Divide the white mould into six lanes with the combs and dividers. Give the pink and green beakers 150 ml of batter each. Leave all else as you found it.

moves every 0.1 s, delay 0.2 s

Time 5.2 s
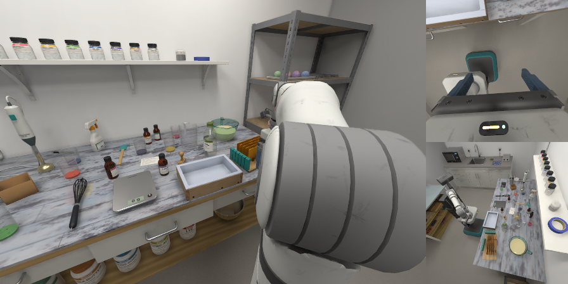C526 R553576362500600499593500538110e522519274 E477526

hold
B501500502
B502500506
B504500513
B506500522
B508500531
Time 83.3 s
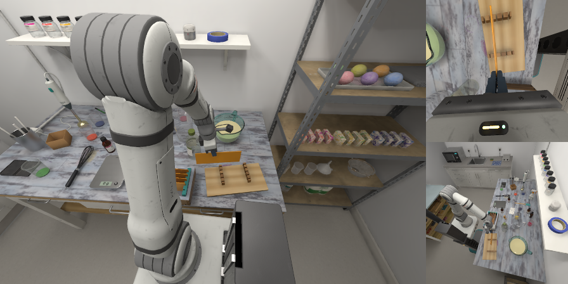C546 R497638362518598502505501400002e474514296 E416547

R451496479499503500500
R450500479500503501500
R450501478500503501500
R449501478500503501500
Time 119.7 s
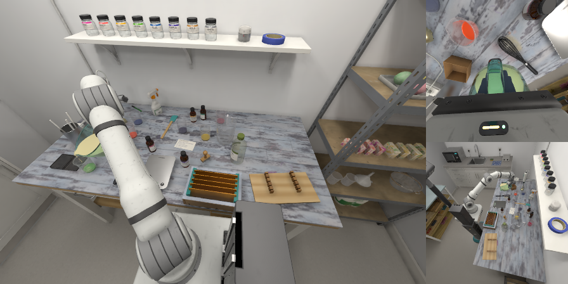C547 R366642411486598489568501427023e423558342 E416547

hold
R500492498
R500492498497500504500
R500492498
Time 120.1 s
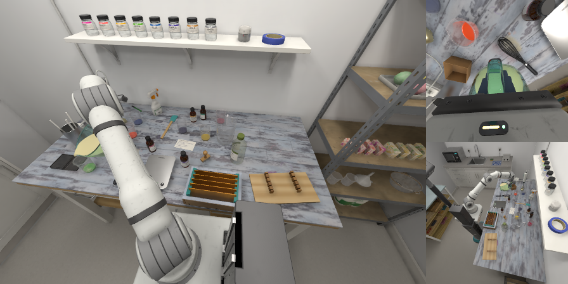C547 R366642411488599489568501427023e423558341 E416547

hold
R500493498
hold
hold
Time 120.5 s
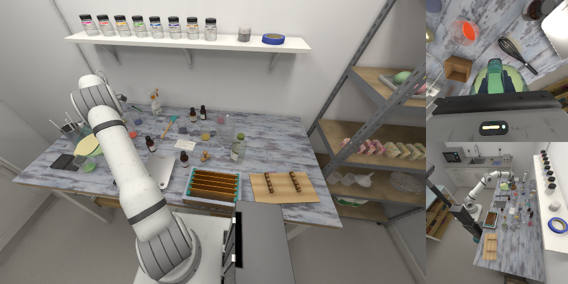C547 R366641411488599490568501427023e423558341 E416547

hold
hold
hold
hold
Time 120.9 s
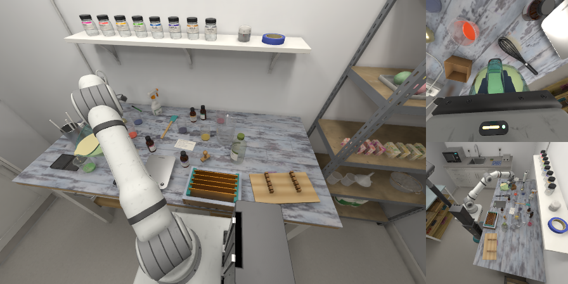C547 R366641411488599490568501427023e423558341 E416547

hold
R501493498
hold
hold
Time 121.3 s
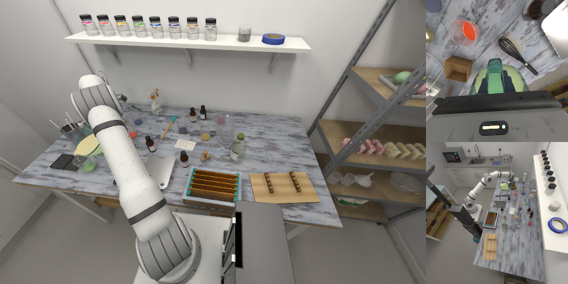C547 R366641411488599490568501427023e423558341 E416547

hold
hold
hold
hold
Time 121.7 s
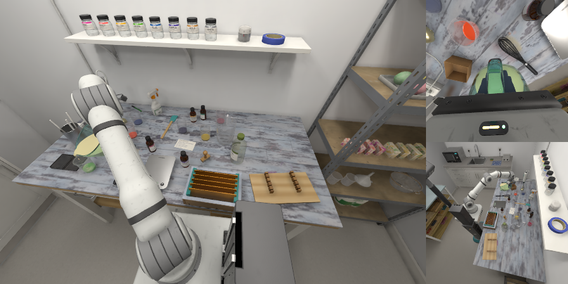C547 R366641411488599490568501427023e423557341 E416547

hold
hold
hold
hold
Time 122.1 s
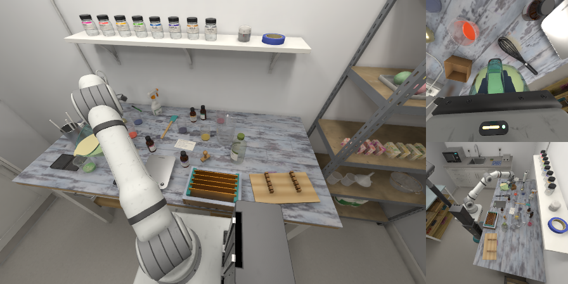C547 R366641411488599490568501427023e423557341 E416547

hold
hold
hold
R500493498497500503500
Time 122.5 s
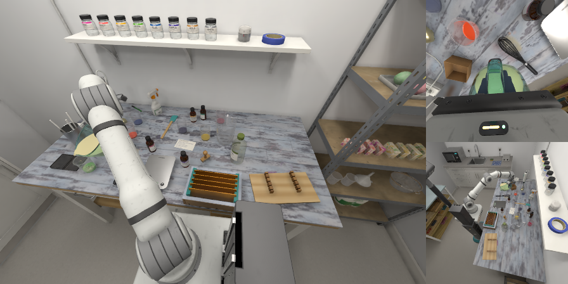C547 R366641411488599490568501427023e423557341 E416547

R500492498
R500491497497500503500
R500491497497500503500
hold
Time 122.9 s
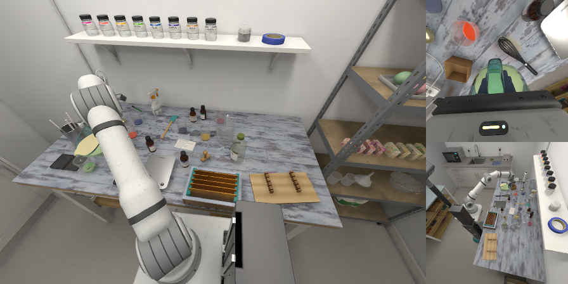C547 R366641411489599490568501427023e423557341 E416547

hold
hold
hold
hold
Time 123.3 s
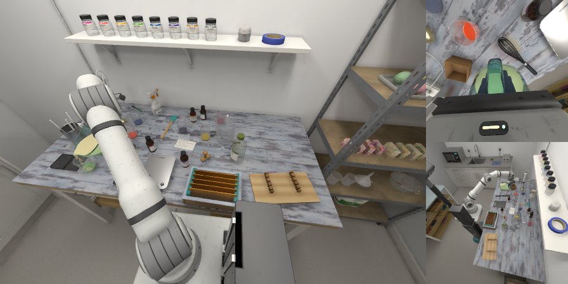C547 R366640410490599491568501427023e422557340 E416547

hold
R501494498
hold
R501494498
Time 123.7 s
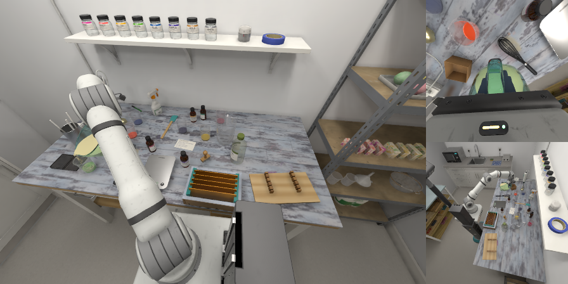C547 R366640410490599491568501427023e422557340 E416547

hold
hold
R501494498
hold
